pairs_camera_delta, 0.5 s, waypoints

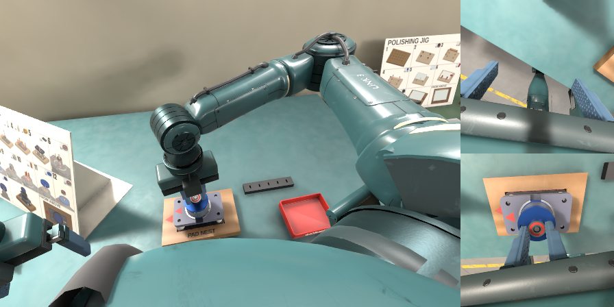R -82 101 444, 1 66 75, 94 -27 23, 24. L -318 196 324, 0 67 74, 87 -37 34, 110. Base. Head -30 48. Camera 525, 0 -67 -74

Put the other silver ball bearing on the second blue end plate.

R: position x=+0 y=+3 z=+3 rotation rx=-0.1 ry=+0.0 rz=+0.3 grip=+15 | L: position x=-1 y=+0 z=-1 rotation rx=+0.5 ry=-0.1 rz=+0.1 | base forward=+0 left=+0 turn_left=+0.0 | head pan=+0.3 tilt=-0.2
